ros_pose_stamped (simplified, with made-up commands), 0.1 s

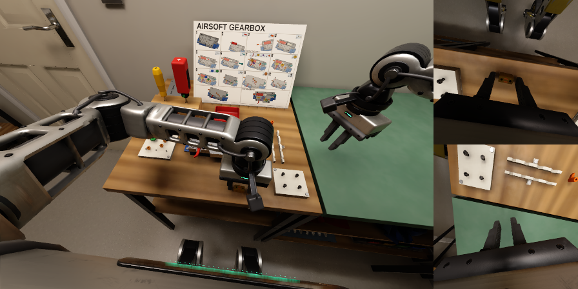R 421 -280 102, 0 0 -100, 91 42 0, 22. L 293 -39 25, 0 0 -100, 8 100 0, 44. Base. Head 6 52. Camera 115 8 439, 61 6 -79, 11 -99 0
right_pose: {position: {x: 0.4205, y: -0.2797, z: 0.1019}, orientation: {x: 0.541, y: 0.841, z: 0.000, w: 0.000}}
right_gripper: {position: 0.0221}
left_pose: {position: {x: 0.2925, y: -0.0385, z: 0.0253}, orientation: {x: -0.041, y: -0.999, z: 0.001, w: 0.000}}
left_gripper: {position: 0.0436}
base: {forward: 0.0000, left: 0.0000, turn_left: 0.000}
head: {pan: 0.105, tilt: 0.907}

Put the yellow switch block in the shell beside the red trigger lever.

left_pose: {position: {x: 0.2927, y: -0.0385, z: 0.0254}, orientation: {x: -0.041, y: -0.999, z: 0.001, w: 0.000}}
left_gripper: {position: 0.0236}
